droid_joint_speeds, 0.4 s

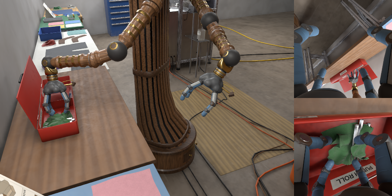R joints 101 51 78 65 -29 -95 -77, -331 -807 898, 29 -29 -91, -1 -95 30, 82, tips 0 -51 179, 51 0 179, 0 51 179, -51 0 179. L joints -49 60 -34 27 65 -75 -170, 406 -547 990, -44 -40 -81, 70 -72 -2, 160, tips 0 89 179, 90 0 179, 0 -90 179, -90 0 179. Torso joints 529. Base. Camera 643 -1505 1599, -41 76 -51, 89 46 -3

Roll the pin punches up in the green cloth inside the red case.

[0.01, -0.01, 0.00, -0.05, 0.01, 0.04, 0.01, 0.58, 0.000, 0.000, 0.000, 0.000, 0.000, 0.000, 0.000, 0.000, 0.000, 0.000, 0.000, 0.000, 0.00, 0.00, 0.00, 0.00, 0.00, 0.00, 0.00, 0.18, 0.000, 0.000, 0.000, 0.000, 0.000, 0.000, 0.000, 0.000, 0.000, 0.000, 0.000, 0.000, 0.000, 0.000, 0.000, 0.000]
